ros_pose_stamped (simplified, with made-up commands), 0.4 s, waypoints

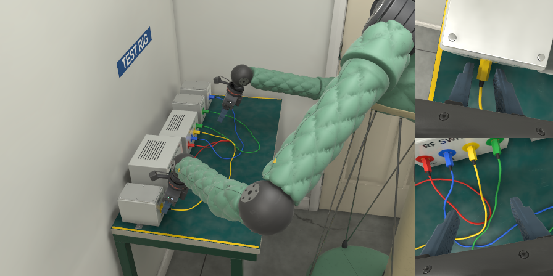R 708 -53 928, 40 10 -91, 25 -97 0, 70. L 688 452 842, 39 10 -92, 25 -97 0, 28. Base. Camera 23 1317 1878, 40 -72 -57, -89 -46 -5
right_pose: {position: {x: 0.7075, y: -0.0529, z: 0.9283}, orientation: {x: -0.970, y: -0.124, z: -0.208, w: 0.025}}
right_gripper: {position: 0.0697}
left_pose: {position: {x: 0.6883, y: 0.4524, z: 0.8420}, orientation: {x: -0.971, y: -0.122, z: -0.203, w: 0.026}}
left_gripper: {position: 0.0280}
base: {forward: 0.0000, left: 0.0000, turn_left: 0.000}

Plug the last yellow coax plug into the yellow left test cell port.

right_pose: {position: {x: 0.7080, y: -0.0528, z: 0.9280}, orientation: {x: -0.970, y: -0.125, z: -0.207, w: 0.025}}
left_pose: {position: {x: 0.6707, y: 0.4468, z: 0.8663}, orientation: {x: -0.971, y: -0.123, z: -0.203, w: 0.026}}
